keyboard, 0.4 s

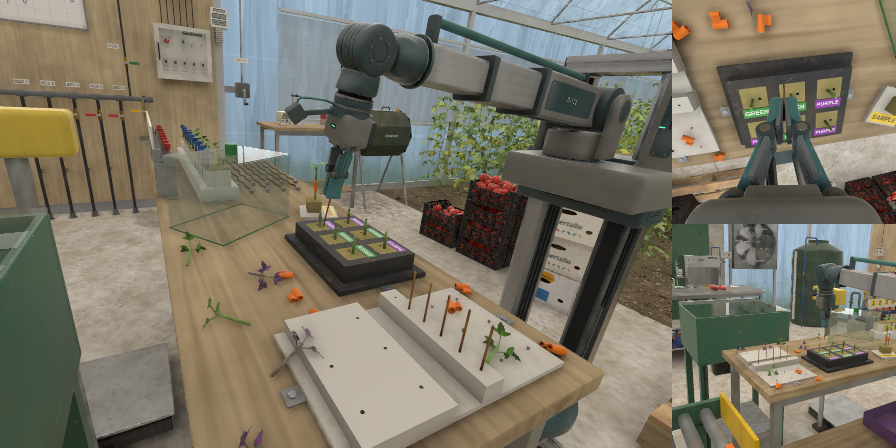R 5 157 593, -16 98 8, -43 -14 89, 2. Camera 1174, 2 35 94, 100 -7 0

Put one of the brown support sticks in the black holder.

> a14 f14 w75 k4 q1 l8 x2
